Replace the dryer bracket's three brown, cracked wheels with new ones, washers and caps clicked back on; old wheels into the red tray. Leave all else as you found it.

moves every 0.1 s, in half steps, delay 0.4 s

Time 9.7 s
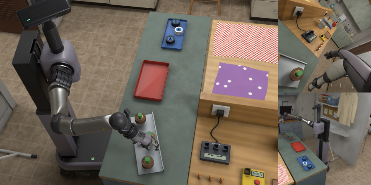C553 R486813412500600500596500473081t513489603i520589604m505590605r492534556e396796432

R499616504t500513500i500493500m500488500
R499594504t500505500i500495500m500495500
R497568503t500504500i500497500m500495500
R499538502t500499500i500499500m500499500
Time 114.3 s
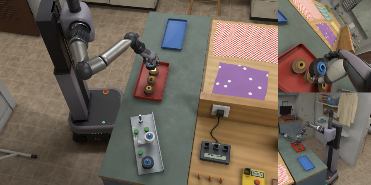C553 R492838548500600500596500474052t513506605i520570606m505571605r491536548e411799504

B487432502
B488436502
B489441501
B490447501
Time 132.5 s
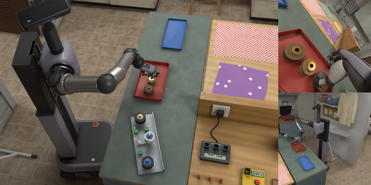C553 R491852540502600499598498482021t513516590i514563592m505537562r492534555e443785475

R498516501500498500500
R496532501
R496550501e510528501
R498554501
R498548499
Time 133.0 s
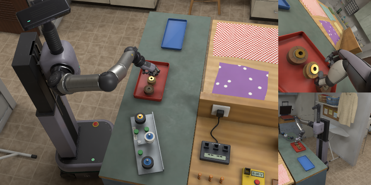C553 R492853542502600499598498482021t513516590i514563592m505537562r492534555e445785478

R498532499
R498516501
hold
hold
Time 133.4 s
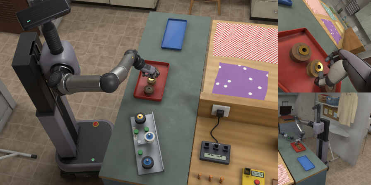C553 R491859542502600499598498483021t513516590i514563592m505537562r492534555e446788479

R499500502t501504500i501496500
Rt501505500i501495500
Ri500495500
Rt500501500
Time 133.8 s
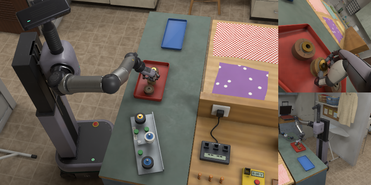C553 R491863542502600499598498483021t513516590i514563592m505537562r492534555e447790479

Ri500498499
Rt500503499i501495498m500500498r500500498
Rt500506498i501493497m500500497
Rr500500497
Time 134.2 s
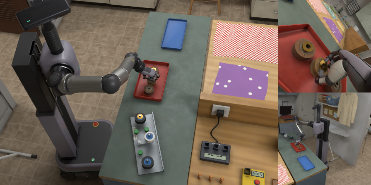C553 R492864542502600499598498483016t514519590i514559592m505537562r492534555e447790479

Rt500507498i501493498m500500497
Rr500500498
Rm500500497r500500498
Ri501492497r500500498
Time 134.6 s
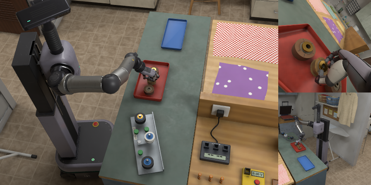C553 R492864542502600499598498483015t514520590i514557591m505537561r492534554e447790479

hold
R498492501m500500498r500501498
R498482501
R498462491
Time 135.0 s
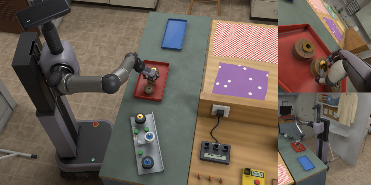C553 R492864542502600499598498483014t514521590i514557591m505537557r492534551e447791479

R498442472500502500500m500501498r500501498
R498436441
R496446407500504500500e456480410
R495462382
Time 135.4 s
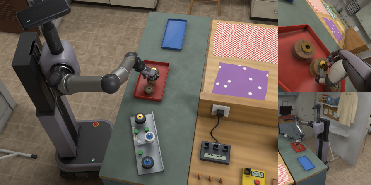C553 R491862542502600499598498483014t514521590i514557591m505537555r492535549e447790479

R495474367500504500500
R496478363500504500500
R494482365e420514395
R494482365499504502500e416522402
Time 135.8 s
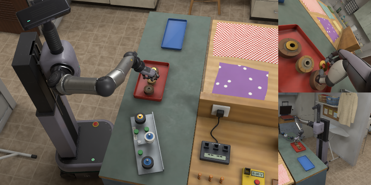C553 R491853532502600499598498481014t514521590i514557591m505538553r492536547e442785471

R494482365499504502500e412528410
R496482365e411534420
R496482365498504499500
R496482365498504499500
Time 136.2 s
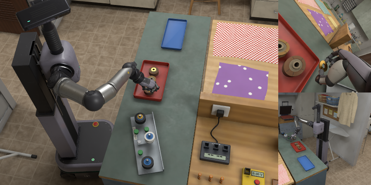C553 R491850509502600500598498480014t514521590i514557591m505538553r492536547e431786453

R496482363498506499500
R496482363
R496482363500504500500
R495482367500504500500
